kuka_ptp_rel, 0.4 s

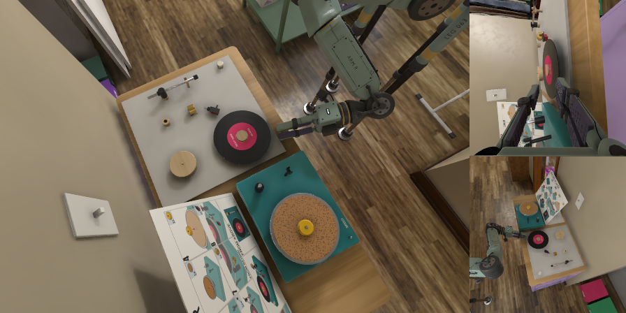R joints 47 103 -107 130 26 -110 30, 765 -62 56, 75 -61 -25, -19 17 -97, 31. Torso joints 618. Base. Camera 1047 31 683, -19 -22 -96, -67 75 -4

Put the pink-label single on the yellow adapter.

PTP_REL {A1 0.42, A2 -0.30, A3 -1.12, A4 0.58, A5 -1.12, A6 -0.43, A7 0.63}
